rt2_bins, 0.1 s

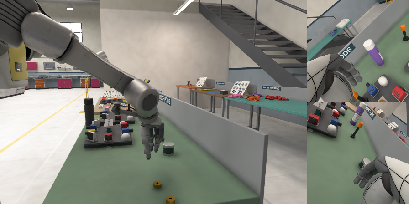R 606 -399 82, 1 0 -100, 58 81 1, 46, tips 14 20 134, 25 82 135, 7 82 135, -11 43 72. L 586 391 259, 0 0 -100, -94 35 0, 45, tips 14 -20 134, 26 -81 136, 7 -82 136, -11 -43 71. Base. Camera 422 -1014 349, 30 94 -15, 95 -30 -1

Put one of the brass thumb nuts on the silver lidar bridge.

0 127 111 125 127 128 139 142 128 128 128 128 128 128 128 128 128 128 128 128 128 128 128 128 128 128 145 128 128 128 128 128 128 128 128 128 128 128 128 128 128 128
